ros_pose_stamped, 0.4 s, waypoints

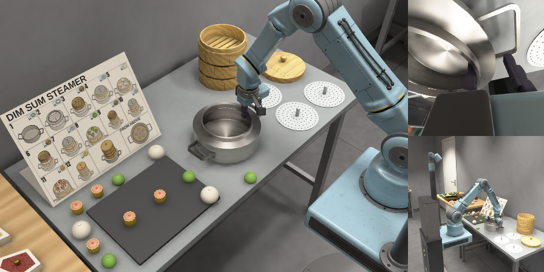R 558 20 82, 0 1 -100, -18 -98 -1, 45. Base. Camera -120 917 1085, 49 -51 -70, -72 -70 1
pose: {position: {x: 0.5577, y: 0.0196, z: 0.0820}, orientation: {x: -0.996, y: 0.092, z: -0.001, w: 0.004}}
gripper: {position: 0.0449}
base: {forward: 0.0000, left: 0.0000, turn_left: 0.000}

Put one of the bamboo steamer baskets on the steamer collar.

pose: {position: {x: 0.5748, y: 0.0142, z: 0.1501}, orientation: {x: -0.998, y: 0.064, z: -0.002, w: 0.005}}
gripper: {position: 0.0279}
